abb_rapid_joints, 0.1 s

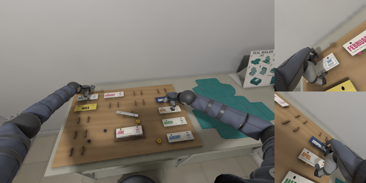R joints 35 56 -55 105 31 -58 52, 539 -283 943, 0 0 -100, 100 -1 0, 37, tips 15 11 113, 15 82 114, 6 43 74, -10 41 65, -22 39 59. L joints 62 25 -77 39 60 -35 22, 733 281 893, -1 0 -100, -100 0 1, 36, tips 15 -11 113, 15 -82 114, 6 -43 74, -10 -40 66, -22 -39 60. Torso joints 839. Base. Camera 129 -11 1550, 67 -9 -73, -13 -99 0
T_ROB_R: MoveAbsJ [34.6,55.6,-55.2,104.9,30.7,-58.1,51.6], vmax, fine, tool0;
T_ROB_R: g_MoveTo 36.9;
T_ROB_R: Set_thumb [15.1,11.0,112.7];
T_ROB_R: Set_index [15.0,82.3,113.7];
T_ROB_R: Set_middle [6.3,43.4,74.2];
T_ROB_R: Set_ring [-9.9,40.6,65.5];
T_ROB_R: Set_little [-21.6,39.2,59.3];
T_ROB_L: MoveAbsJ [61.7,24.9,-76.9,38.5,59.7,-35.3,22.1], vmax, fine, tool0;
T_ROB_L: g_MoveTo 36.5;
T_ROB_L: Set_thumb [15.2,-11.2,113.0];
T_ROB_L: Set_index [15.0,-82.1,113.5];
T_ROB_L: Set_middle [6.3,-43.3,74.0];
T_ROB_L: Set_ring [-10.1,-40.3,65.9];
T_ROB_L: Set_little [-21.6,-39.4,59.6];
Set_torso [838.9];
Set_base [0.0,0.0,0.0];

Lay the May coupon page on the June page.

T_ROB_R: g_MoveTo 36.7;
T_ROB_R: Set_thumb [15.3,11.5,112.7];
T_ROB_R: Set_index [15.0,82.3,113.8];
T_ROB_R: Set_middle [6.3,43.5,73.8];
T_ROB_R: Set_ring [-9.9,40.7,64.9];
T_ROB_R: Set_little [-21.4,39.1,59.4];
T_ROB_L: MoveAbsJ [60.8,23.0,-76.3,34.7,60.8,-33.4,19.7], vmax, fine, tool0;
T_ROB_L: g_MoveTo 32.7;
T_ROB_L: Set_thumb [16.2,-15.2,108.0];
T_ROB_L: Set_index [16.0,-78.1,107.5];
T_ROB_L: Set_middle [6.4,-43.3,73.5];
T_ROB_L: Set_little [-21.3,-39.4,59.7];
